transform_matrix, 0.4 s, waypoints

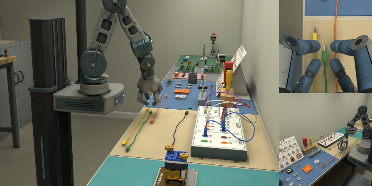R 316 89 70, 0 53 -85, 71 -60 -37, 32, tips 0 -26 157, 26 0 157, 0 25 157, -26 0 157. Base. Camera 617 -1551 525, -21 95 -24, 98 22 1
matrix: 0.708 0.707 0.003 0.316 0.600 -0.603 0.527 0.089 0.374 -0.371 -0.850 0.070; gripper: 0.032; thumb: 0.000 -0.026 0.157; index: 0.026 0.000 0.157; middle: 0.000 0.025 0.157; ring: -0.026 0.000 0.157
base: 0.000 0.000 0.000

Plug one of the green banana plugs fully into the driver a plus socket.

matrix: 0.692 0.721 -0.013 0.314 0.615 -0.581 0.533 0.089 0.377 -0.377 -0.846 0.027; gripper: 0.031; thumb: 0.000 -0.023 0.157; index: 0.023 0.000 0.157; middle: 0.000 0.023 0.157; ring: -0.024 0.000 0.157
